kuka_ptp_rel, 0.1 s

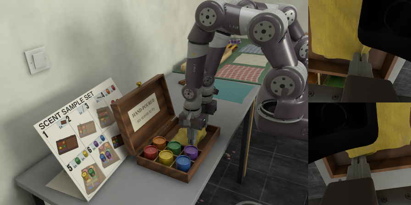R joints -40 38 29 93 2 20 -52, 353 62 48, 0 1 -100, 100 0 0, 2. L joints -1 25 41 107 3 7 -92, 355 184 44, 0 -1 -100, -100 0 0, 2. Torso joints 733. Base. Camera 18 971 650, 48 -75 -45, -86 -51 -6

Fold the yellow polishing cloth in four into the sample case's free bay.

R: PTP_REL {A1 -0.37, A2 0.25, A3 0.48, A4 0.18, A5 0.14, A6 -0.91, A7 0.23}
R: GRIP(2.5)
L: PTP_REL {A1 0.01, A2 0.08, A3 1.15, A4 -0.16, A5 1.18, A6 -1.05, A7 -1.19}
L: GRIP(0.0)
